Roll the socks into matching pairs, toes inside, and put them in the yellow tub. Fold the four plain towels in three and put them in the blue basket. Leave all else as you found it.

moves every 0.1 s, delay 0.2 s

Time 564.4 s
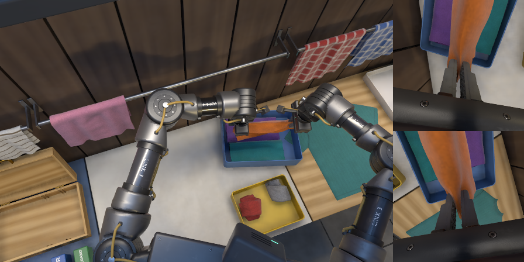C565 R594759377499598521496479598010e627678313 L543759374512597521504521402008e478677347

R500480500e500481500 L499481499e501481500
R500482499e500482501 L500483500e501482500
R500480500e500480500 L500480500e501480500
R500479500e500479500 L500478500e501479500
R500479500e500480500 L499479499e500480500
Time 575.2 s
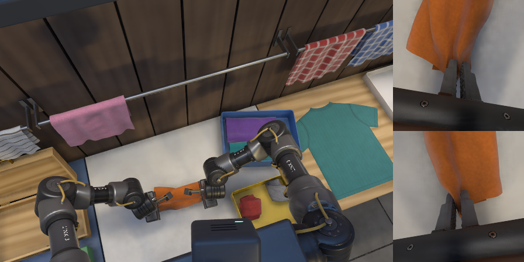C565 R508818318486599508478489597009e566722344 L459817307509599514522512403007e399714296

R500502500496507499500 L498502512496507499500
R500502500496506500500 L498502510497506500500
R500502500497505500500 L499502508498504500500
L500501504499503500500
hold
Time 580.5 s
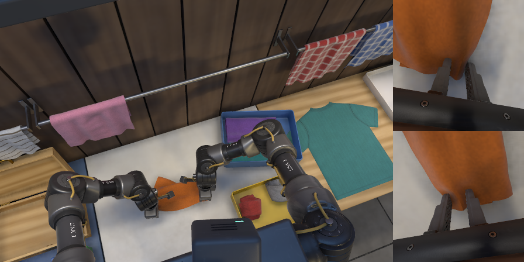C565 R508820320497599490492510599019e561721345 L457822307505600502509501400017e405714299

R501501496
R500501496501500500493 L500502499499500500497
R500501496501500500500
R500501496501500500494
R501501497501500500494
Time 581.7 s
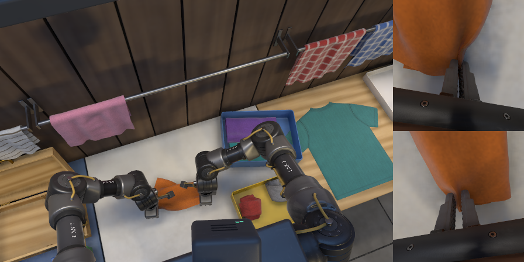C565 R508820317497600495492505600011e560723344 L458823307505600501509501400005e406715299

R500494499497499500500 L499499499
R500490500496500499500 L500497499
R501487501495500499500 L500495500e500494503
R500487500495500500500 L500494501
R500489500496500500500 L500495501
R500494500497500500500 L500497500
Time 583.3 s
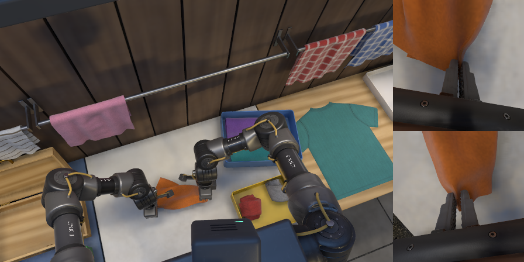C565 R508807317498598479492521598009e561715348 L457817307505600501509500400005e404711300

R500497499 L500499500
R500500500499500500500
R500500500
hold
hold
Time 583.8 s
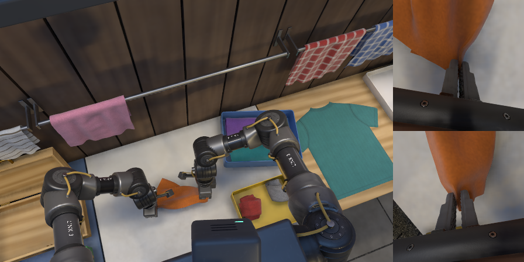C565 R507805316499597476492524597009e561714349 L457816307505600501509500400005e404710301

hold
R501503498502500500500 L500501499
R501507496504500500500 L501502497
R501511494507500501500 L501504496
R501513493509500501500 L501504495
R501514493509500501500 L500504495
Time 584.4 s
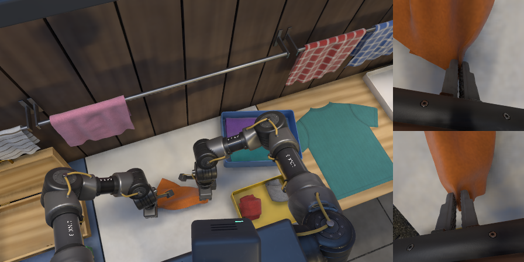C565 R508807315498598480492519598009e561715348 L458817306505600500509500400005e404711300

R500514494508500501500 L500504495
R500513496507500501500 L500505496
R501513497506500500500 L500505497
R501513498506500500500 L500504497
R501513498505500501500 L500503497
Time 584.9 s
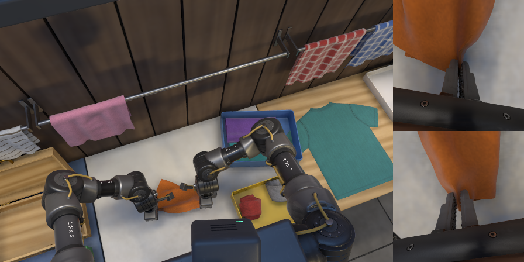C565 R508814312497600492492507599009e560720345 L458819304505600501509500400005e404712299

R500511498504500501500 L500503497
R501509499503500500500
R501506500 L500501499
R501503500501500500500
hold
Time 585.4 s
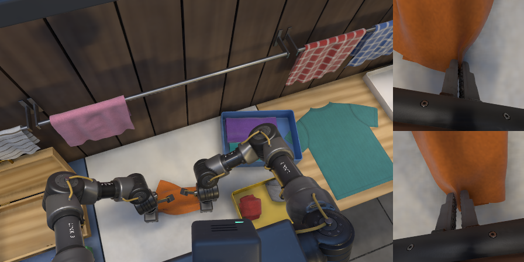C565 R508819312497600499492501600009e558724343 L458820303505600501509500400005e404714299

hold
R501502501500500500515
R500503501500500500505
hold
hold
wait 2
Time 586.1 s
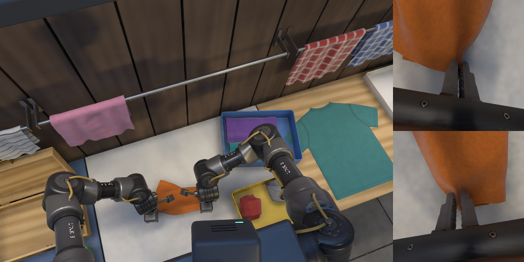C565 R508819312496600499491500600009e559724342 L458821303505600501509500400005e404714299

R501502500500500500508
hold
hold
hold
R500501501500500500509
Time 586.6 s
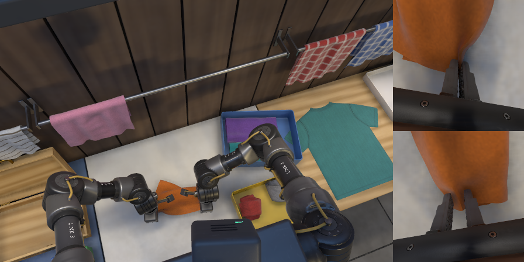C565 R508819312496600499491500600023e559725342 L458821303505600501509500400005e404714299

hold
R500501501500500500510
hold
R500500501500500500505
hold
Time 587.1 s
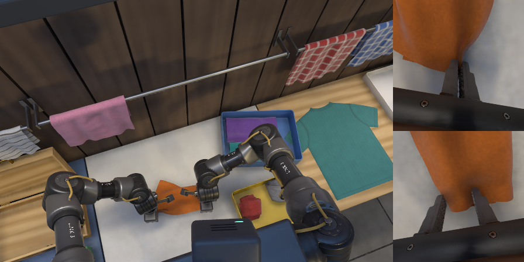C565 R508820312496600499491500600041e559725342 L458821303505600501509500400005e404714299

hold
R500497500
R500494499
R500492498
R501492497
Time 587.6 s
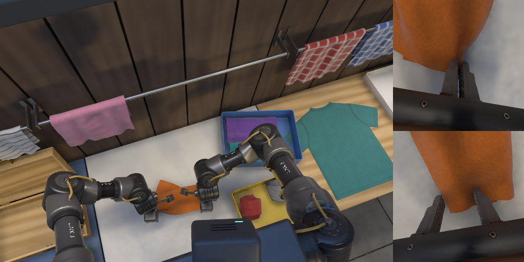C565 R508818312496600499491500600046e559724343 L458821303505600501509500400005e404714299

R500494498
hold
hold
hold
R501502500502500500500
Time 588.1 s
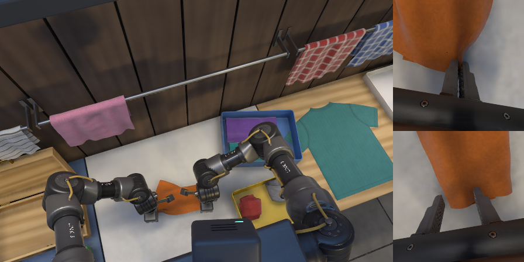C565 R508816311496600499491500600046e558723343 L458821303505600501509500400005e404714299

R501504500504500500500
R501506499506500500500
R500507499506500500500
R500506499505500501500e494503496
R500505499504500501495
R501502500
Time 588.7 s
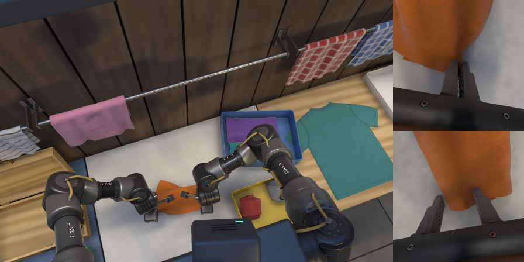C565 R509819311496600507491493599046e556725341 L458821303505600501509500400005e404714299

R500500500501500500490
R500498501
R500498501500500500490
R500498501500500500490
R500497501500500500493
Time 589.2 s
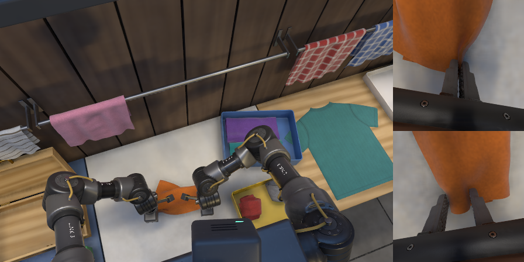C565 R509819311496599510491490599028e556725341 L458821303505600501509500400005e404714299

R500497501
R500497501
hold
R500499500
hold
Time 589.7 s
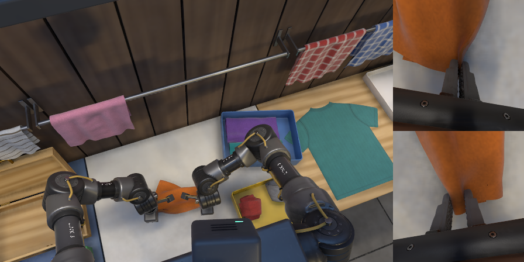C565 R509818312495599510491490599019e556725342 L458821303505600500509500400005e404714299

R500500500500500500490
R500499500500500500490
R500499500500500500490
R500499500500500500496
hold
R500500500500500500493
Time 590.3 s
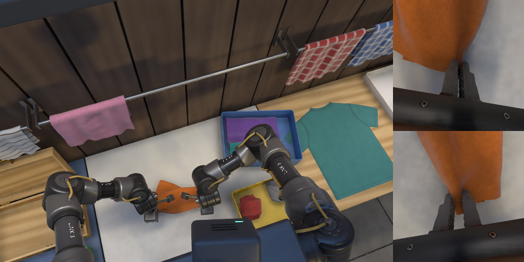C565 R509817312495599510491490599014e556724342 L458821303505600501509500400005e404714299

hold
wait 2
R500499500500500500494
R500499500500500500494
R500499500
R501499500
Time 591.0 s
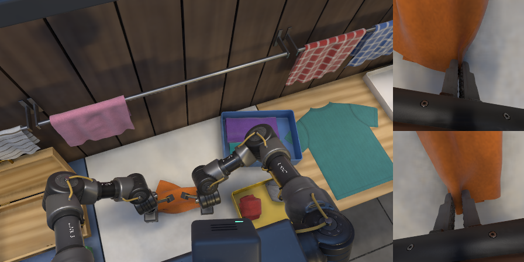C565 R509817312495599510491490599013e556724342 L458821303505600501509500400005e404714299

hold
R500499500
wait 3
R500501500498500500514
R500503500496500500511
R501504500493500499500
R501504500491500499506
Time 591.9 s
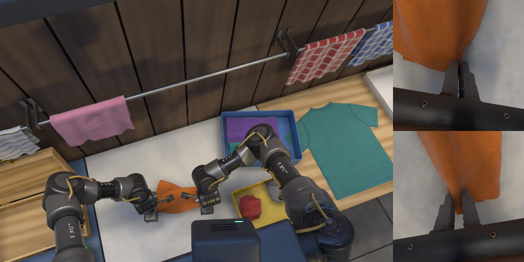C565 R508817312495600508492491599019e557724342 L458821303505600501509500400005e404714299

R500503502489500499500
R499502504488500499514
R499501505487500499500
R499501507488500499500
R499500509491500499500
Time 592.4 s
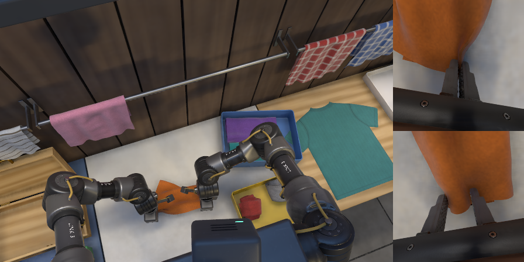C565 R509819313497600493492506599038e560723343 L458821303505600501509500400005e404714299

R499500509495500500503
R499500510496500500500
R500500511497500500500
R500500511498500500500
R500501510498500500500
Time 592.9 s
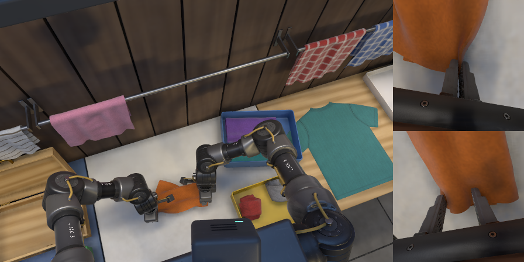C565 R508819317498598479492521597041e561722344 L458821303505600501509500400005e404714299

R499501508
R499500506499500500500
hold
R500500502
hold
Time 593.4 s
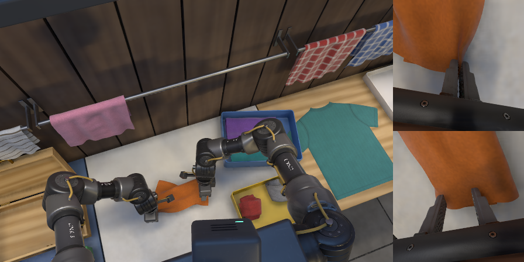C565 R508819321498597476492524597041e561720345 L458821303505600501509500400005e404714299

hold
hold
R500498499503500500500
R500495498506500500500
R501494496509500500500
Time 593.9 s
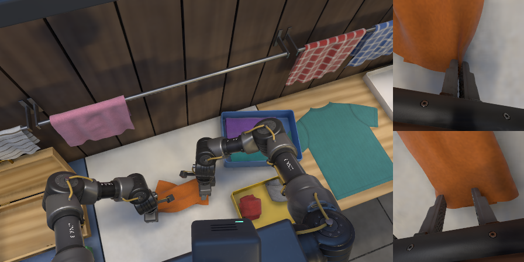C565 R508819322498597477492523597041e561720345 L458821303505600501509500400005e404714299

R501494495511500501503e499497502
R500497493512500501503
R500500492512500501497
R501504491510500501500
R501505492509500501500
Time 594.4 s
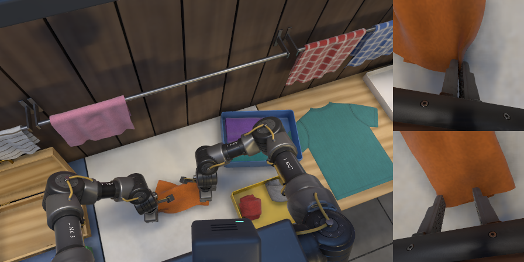C565 R508817319497600493491506599044e561719346 L458821303505600500509500400005e404714299

R500506495506500500500
R500507497504500500500
R500507499
R500506500501500500500
R500504500501500500500
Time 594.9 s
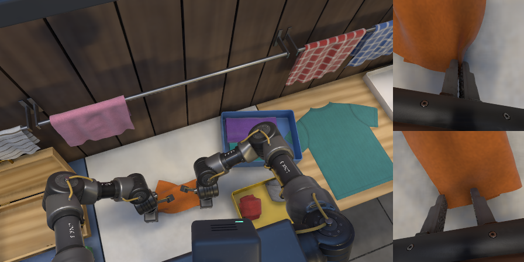C565 R508820317496600505492495600038e558724343 L458821303505600501509500400005e404714299

R500502500501500500496
R500501501
R500500502500500500490
R500500503
R500500504500500500490
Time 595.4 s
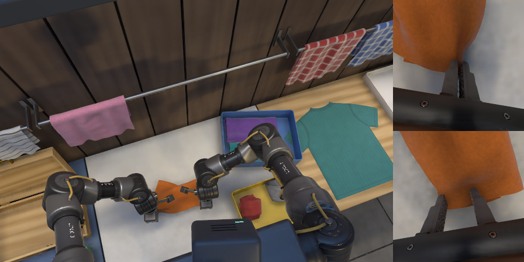C565 R508821317496600506492494599038e558724343 L458821303505600501509500400005e404714299

R500501505
R500501506
R500500505500500500490
R500500505500500500490
R499500504499500500490
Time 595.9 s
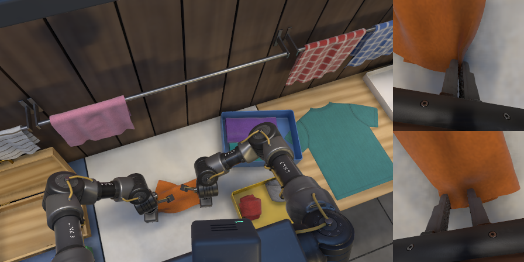C565 R508821319496600506492494599028e558724343 L458821303505600501509500400005e404714299

R499500504
R500499503499500500491
R500500502500500500491
R500500501500500500495
R500500500500500500495
